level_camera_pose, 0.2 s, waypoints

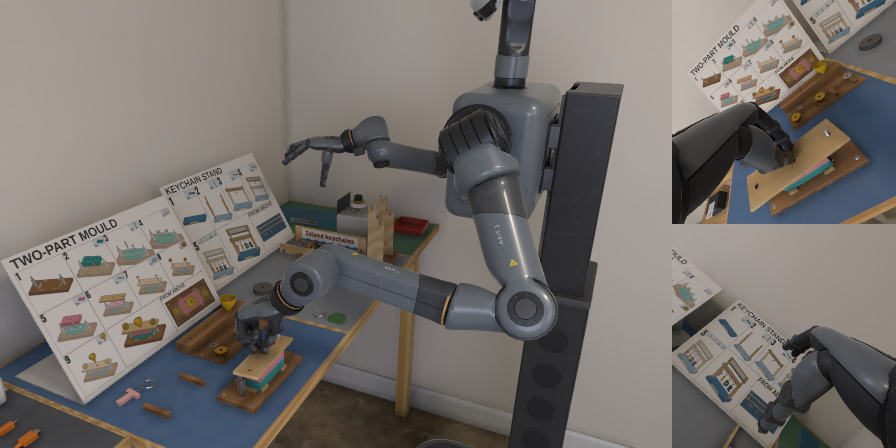R -83 409 1461, -49 86 11, -84 -50 19, 96, tips 17 -13 122, 29 106 123, 6 107 125, -18 107 121. L -142 601 901, -8 100 4, 90 9 -42, 0, tips 17 -39 124, 24 -55 125, 6 -55 124, -13 -40 66. Camera 682, 0 36 93, 100 -1 0
R479602615451586511416450519096t500500500i500500500m500500500r500500500 L465650475492600504590509458000t500500500i500500500m500500500r500500500

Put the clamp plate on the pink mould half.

L465651475493600504590509458009t500509499i501492499m500492500
